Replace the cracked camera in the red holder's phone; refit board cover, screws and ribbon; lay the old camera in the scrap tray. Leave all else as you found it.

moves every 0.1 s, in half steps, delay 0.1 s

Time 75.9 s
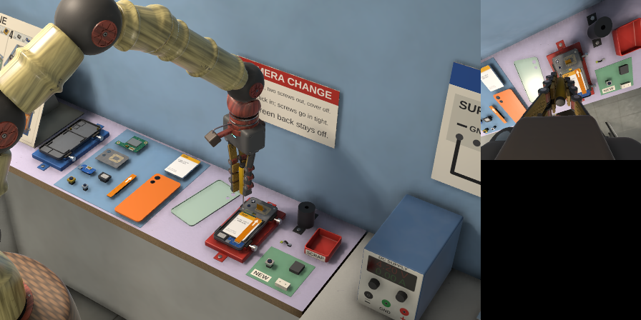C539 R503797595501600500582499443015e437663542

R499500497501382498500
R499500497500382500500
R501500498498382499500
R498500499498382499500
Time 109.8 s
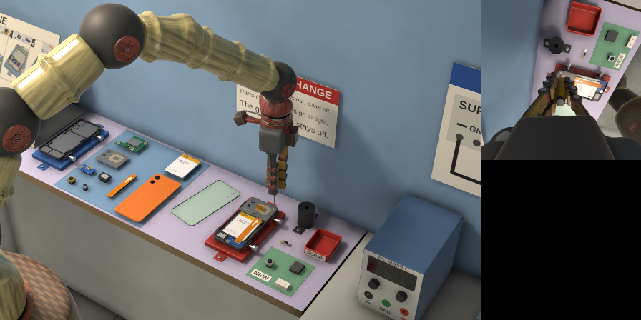C539 R520796595501600501441502419015e446671542

R498496499502620501500
R498496499502612501500
R498500499502572501500
R498506499
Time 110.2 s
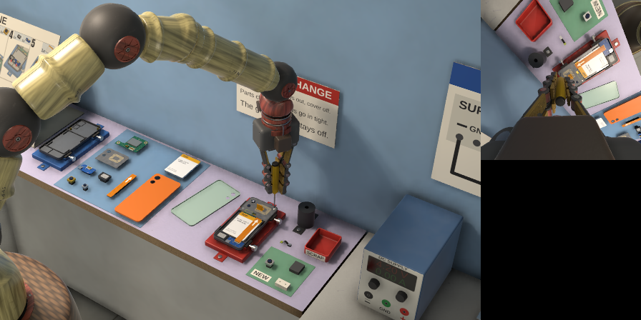C539 R520796595501600502402501481015e446671542

hold
hold
hold
R498498499499452497500
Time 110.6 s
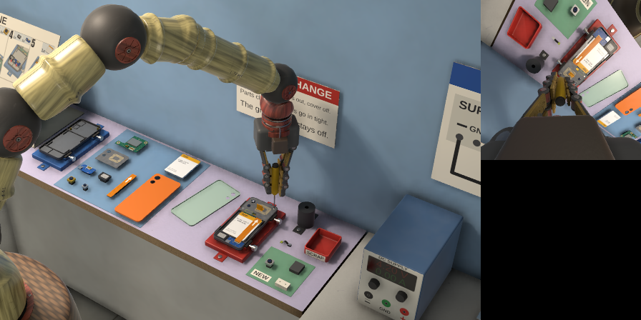C539 R520797595501600502402501482015e447671542

R497500498499406497500
R497500498499386497500
R498500499499384497500
R498500499498382499500
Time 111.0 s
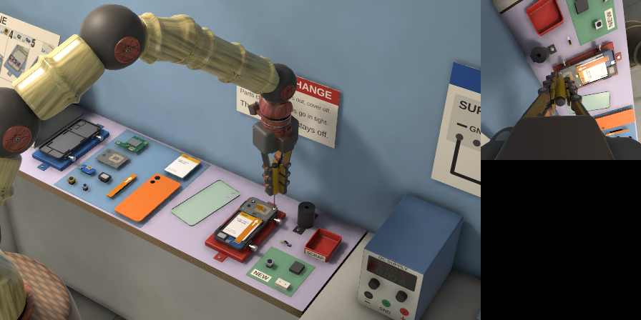C539 R520797595501600502432502427015e446671542

R498500499499382497500
R497500498499382497500
R497500498499382497500
R498500499498382496500
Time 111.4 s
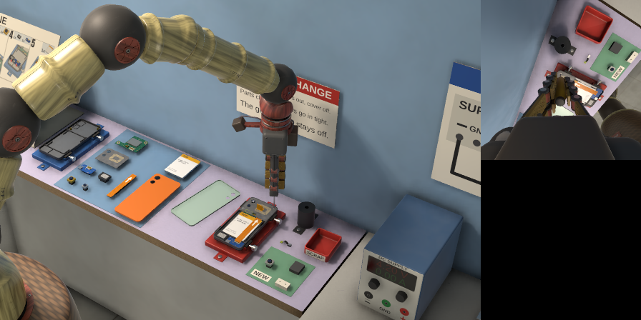C539 R520797595502600502522501403015e446671542

R498500499499384497500
R498500499499384497500
R498500499499382497500
R498500499498382496500
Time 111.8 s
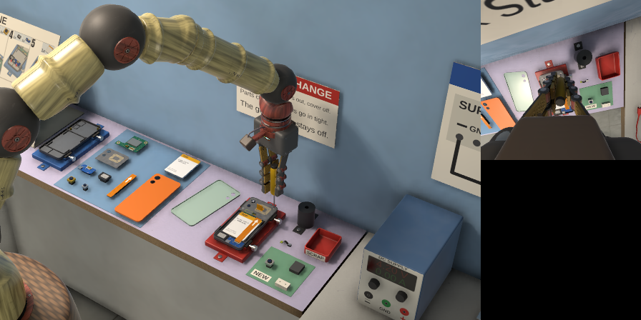C539 R520797594502600502588499453015e446671542

R498500499498382496500
R498500499499382497500
R498500499499384497500
R498500499499384497500
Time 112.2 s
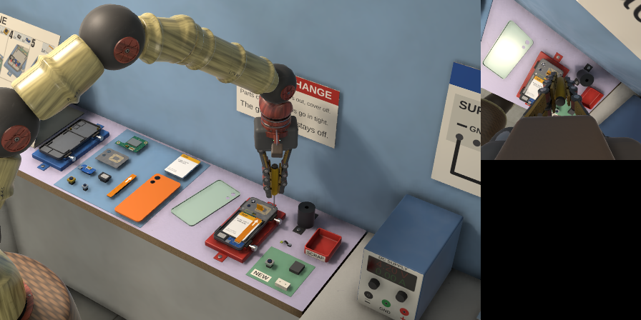C539 R521797594502600502597498526015e446671542

R498500499498382496500
R498500499498382496500
R497500501499384497500
R497500501499384497500
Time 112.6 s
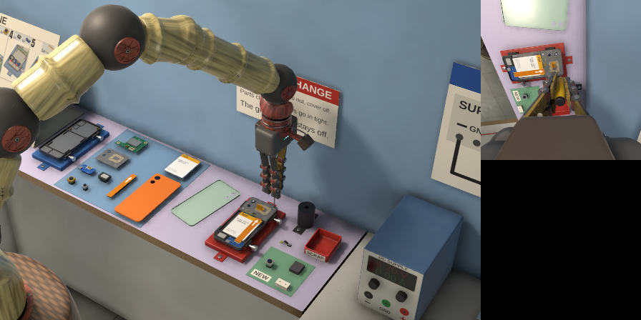C539 R521797595502600502544497590015e446671542

R498500499499388497500
R498500499499414497500
R498498499499446497500
R498494499498474499500
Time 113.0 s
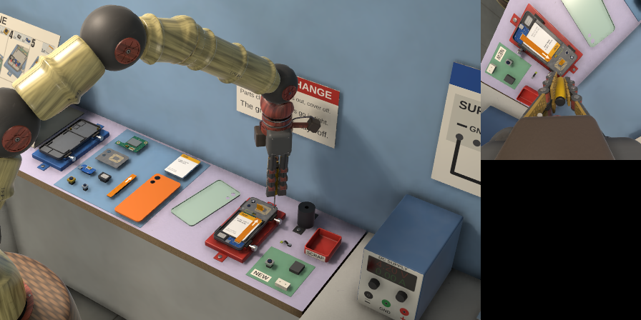C539 R521797595501600502473498596015e446671542

R498490499500500500500
R498490499502548501500
R497492498502594501500
R497496498502616501500
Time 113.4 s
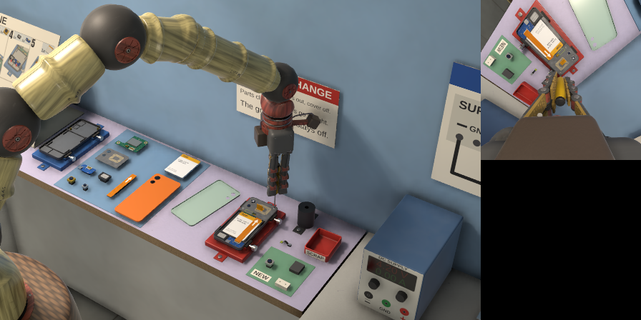C539 R521796595501600502493498600015e446671541

R497496498501618503500
R497496498501618503500
R498496499501620503500
R498496499501620503500
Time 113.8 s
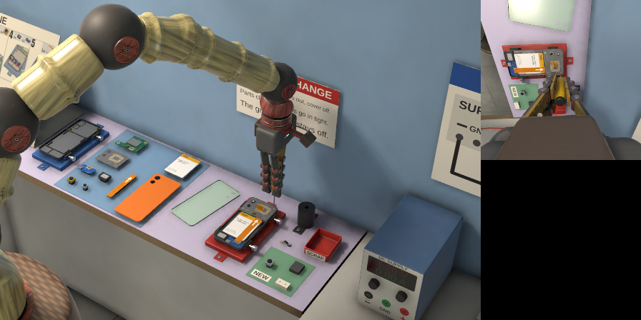C539 R521796595502600502572497570015e446670541

R497496498501620503500
R497496498502620501500
R497496498502620501500
R496496499501620503500
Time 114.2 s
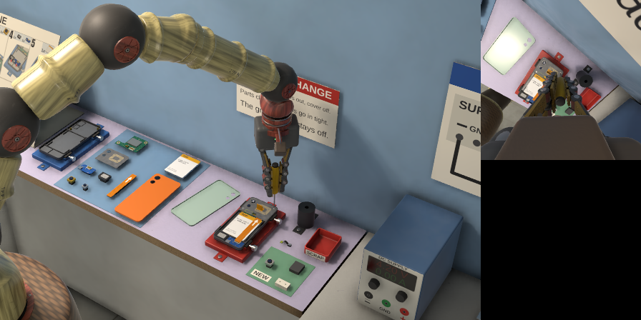C539 R521796594502600502599498489015e446670541

R496496499501620503500
R497498501501620503500
R498498499502620501500
R498496499502620501500
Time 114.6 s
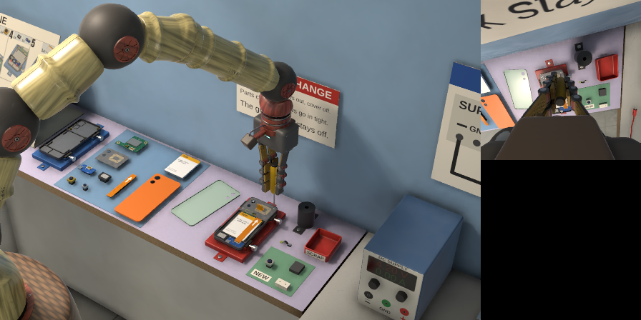C539 R520796595501600501555500416015e446671542

R496494499502620501500
R496496499502620501500
R497498501503620502500
R497496501502620504500
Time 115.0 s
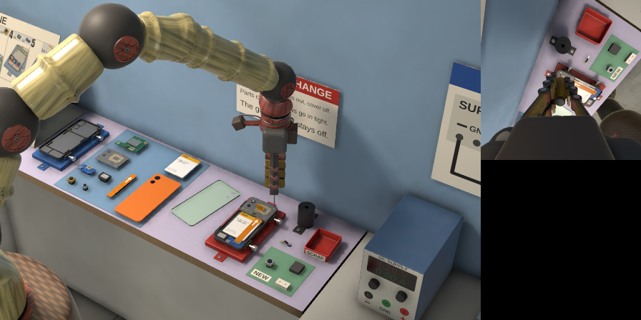C539 R520796595502600501470502405015e446670542

R498496499501620503500
R498496499501620503500
R498498499502612501500
R498500499502572501500
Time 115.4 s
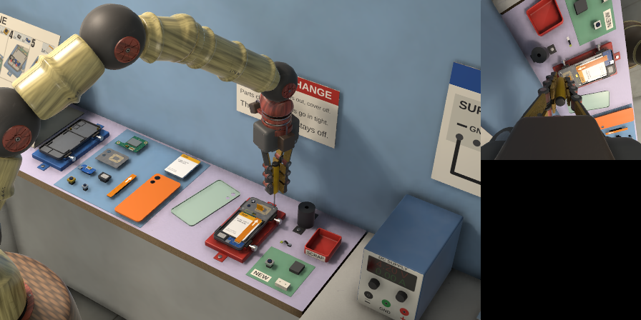C539 R520796595501600502404501471015e446671542

R498504499500528500500
hold
R497500501
hold
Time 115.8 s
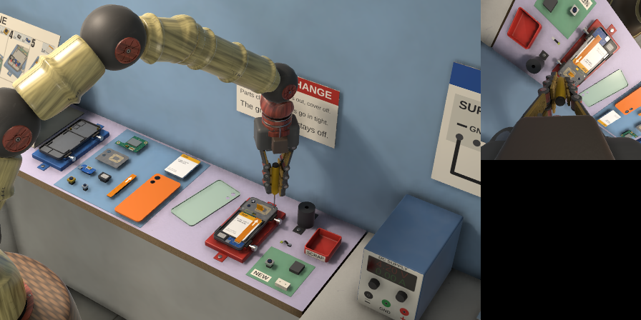C539 R520797595501600502401501483015e447671542

hold
R498498499501452498500
R497500498499404497500
R497500498499384497500
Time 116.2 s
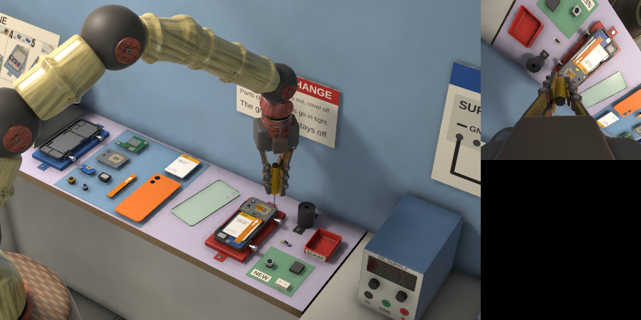C539 R520797595501600502413502451015e446671542

R498500499499382497500
R498500499499382497500
R498500499499382497500
R498500499499382497500
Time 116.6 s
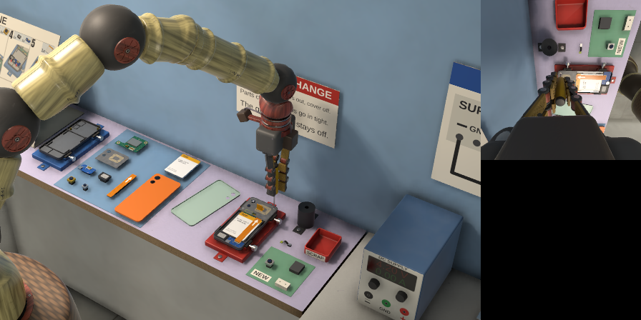C539 R520797595501600502479502402015e446671542

R498500499499382497500
R498500499499382497500
R498500499499382497500
R498500499499382497500
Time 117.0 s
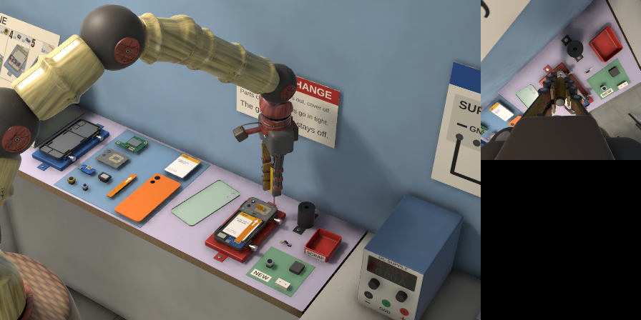C539 R520797594502600502552501414015e446671542

R498500499499382497500
R498500499499382497500
R498500499498382496500
R498500499498382496500
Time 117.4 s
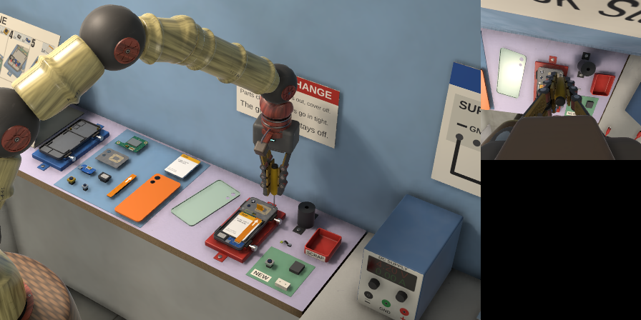C539 R521797594502600502600498494015e446671542

R498500499499382497500
R498500499499384497500
R498500499499384497500
R498500499498382496500
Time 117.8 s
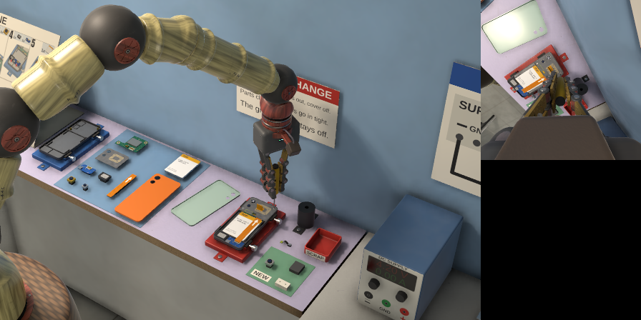C539 R521797595502600502578497563015e446671542

R498500499498382496500
R497500501499382497500
R498500499499388497500
R498500499499414497500
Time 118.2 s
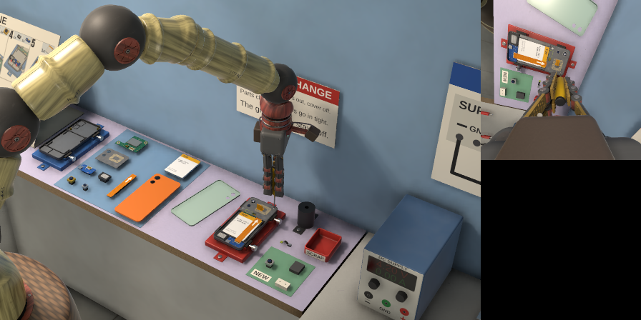C539 R521797595501600502504498600015e446671542

R498498499499446497500
R498494499500472500500
R498490499500498500500
R498490499500548500500
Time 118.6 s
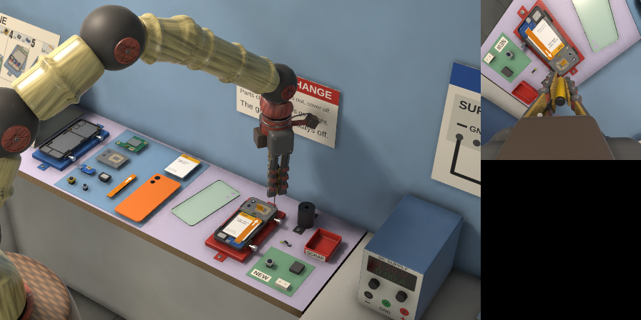C539 R521797595501600502471498596015e446671542

R497492498502594501500
R497494498502614501500
R498496499501618503500
R498496499501620503500
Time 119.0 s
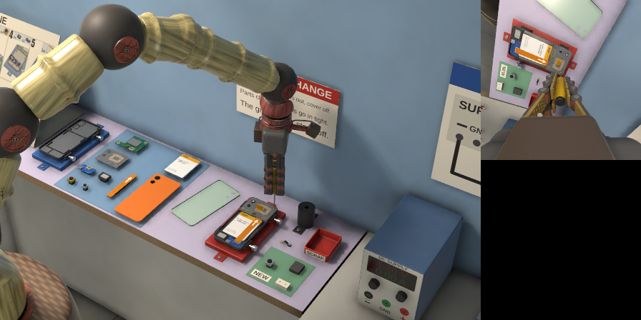C539 R521796595502600502545497589015e446671541

R498498499501620503500
R497496498502620501500
R497496498502620501500
R497496498501620503500
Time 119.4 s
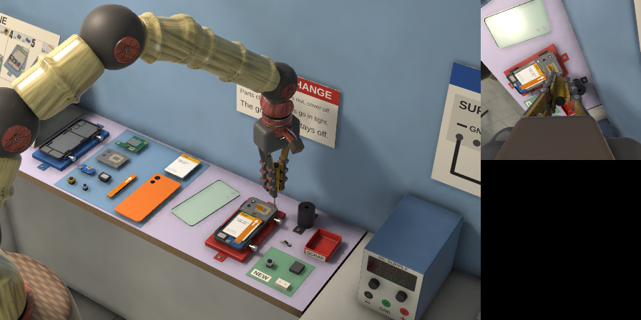C539 R521796594502600502598498522015e446670541

R497496498501620503500
R497496501501620503500
R496496499502620501500
R496496499502620501500
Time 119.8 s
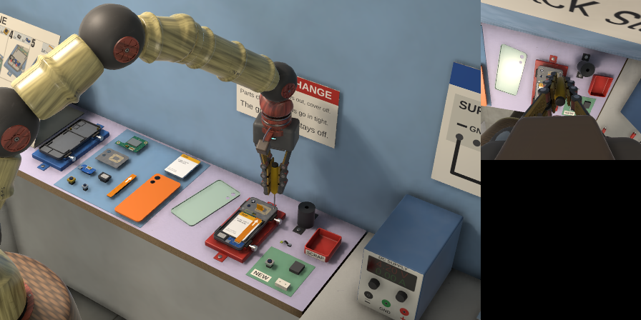C539 R521796595502600501579499439015e446670542

R497496498502620501500
R497496501502620504500
R497498501502620504500
R498498499502620501500
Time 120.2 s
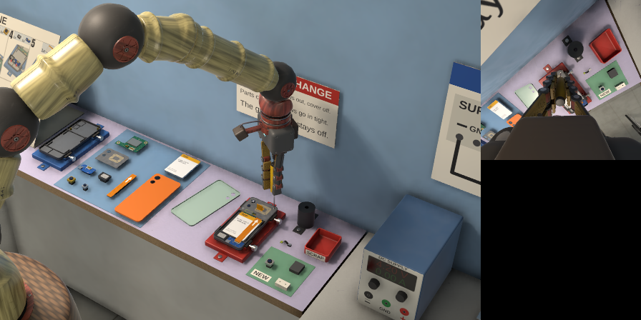C539 R520796595501600501503501400015e446671542

R498496499502620501500
R496494499502620501500
R497496501501620503500
R497496501501620503500
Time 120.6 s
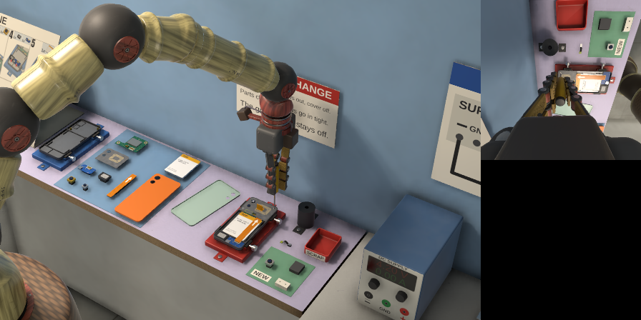C539 R520796595501600502432502426015e446671542

R498498499502612501500
R498502499502572501500
R498504499
R498502499500504500500
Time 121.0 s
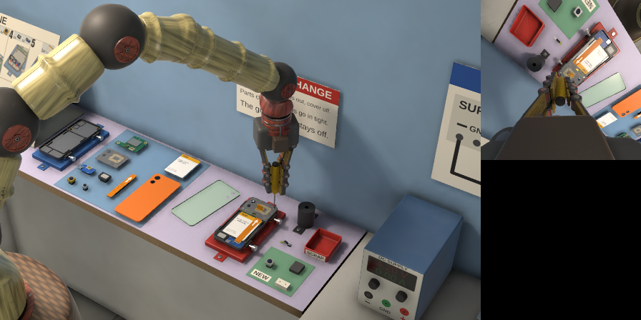C539 R520797595501600502402501482015e446671542

hold
hold
R498500499499452497500
R497500498499406497500
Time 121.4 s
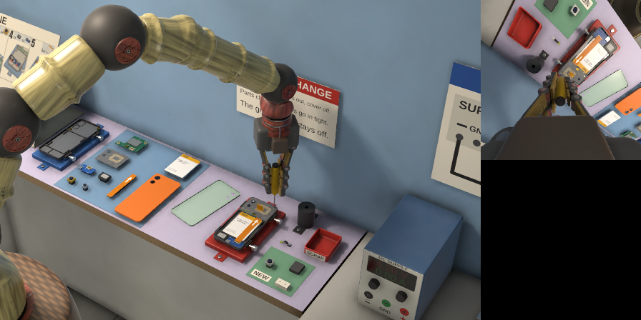C539 R520797595501600502402501479015e446671542

R497500498499386497500
R498500499499382497500
R498500499498382499500
R498500499499382497500
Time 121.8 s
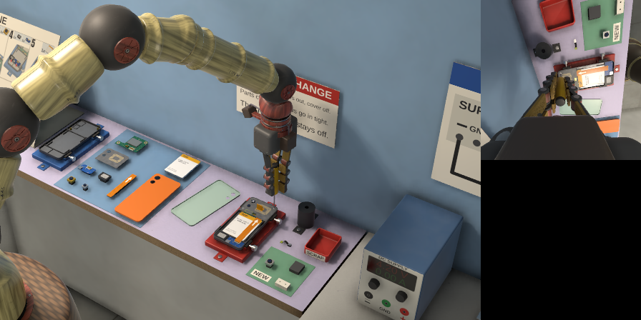C539 R520797595501600502449502414015e446671542

R498500499499382497500
R498500499499382497500
R498500499499382497500
R498500499499382497500
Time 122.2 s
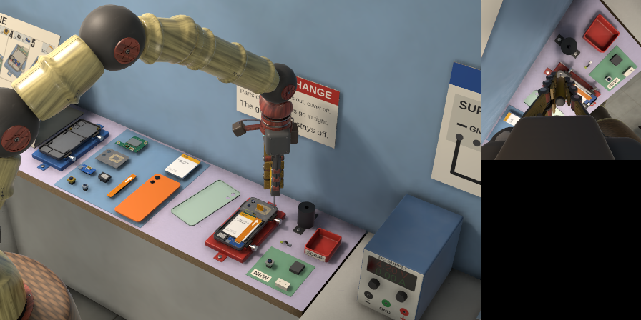C539 R520797595501600501542501409015e446671542

R498500499499382497500
R498500499499382497500
R498500499499382497500
R498500499499382497500
